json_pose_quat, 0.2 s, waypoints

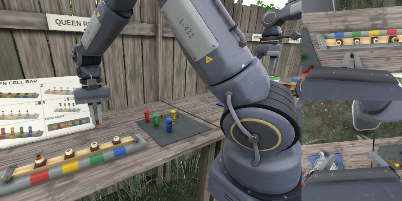R 279 -281 265, 0 0 -100, 0 100 0, 110. L 443 457 130, 0 -1 -100, 15 99 -1, 11. Base. Camera -71 500 339, 85 -44 -28, -47 -88 -3
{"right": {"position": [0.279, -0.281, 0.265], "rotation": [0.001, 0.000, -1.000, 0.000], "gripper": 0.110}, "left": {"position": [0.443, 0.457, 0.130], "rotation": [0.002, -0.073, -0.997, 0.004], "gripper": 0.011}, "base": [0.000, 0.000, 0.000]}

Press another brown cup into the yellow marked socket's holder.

{"left": {"position": [0.432, 0.512, 0.127], "rotation": [0.002, -0.030, -1.000, 0.000], "gripper": 0.007}}
